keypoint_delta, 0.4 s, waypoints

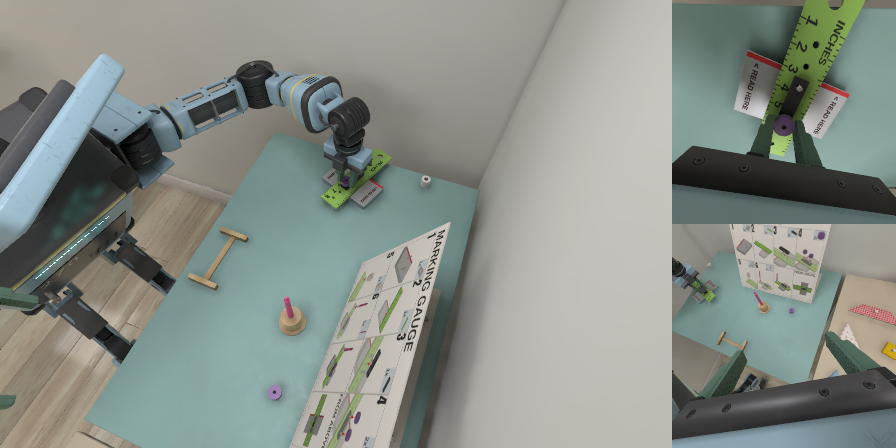R -386 481 139, 63 76 12, 19 0 -98, 110. L 28 810 671, 0 100 0, 83 0 -55, 26. Base. Camera 862, 0 84 55, 100 0 0

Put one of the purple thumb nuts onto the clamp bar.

R501500500 L500503500466500506533500494 B500500500
